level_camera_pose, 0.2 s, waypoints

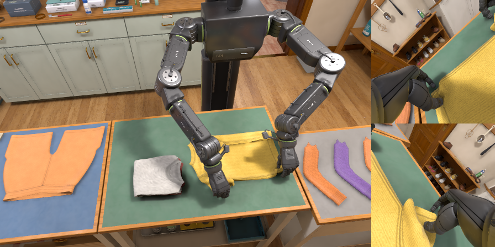R 102 882 395, 0 100 0, 42 0 -91, 16, tips 12 20 105, 13 59 105, 5 37 63, -8 34 55, -18 33 50. L 346 880 476, 0 100 -1, -10 1 100, 16, tips 13 -19 105, 13 -60 106, 6 -37 62, -8 -34 55, -18 -33 50. Base. Camera 1695, -3 77 64, 100 4 0
R525720349500600500542500409016t500500500i500500500m500500500r500500500l500500500 L586720369500600499490501600016t500500500i500500500m500500500r500500500l500500500 B500500500

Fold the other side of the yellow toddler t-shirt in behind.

R525721349500600500542500409015t502501500l500500499 Lm500500499r500500499
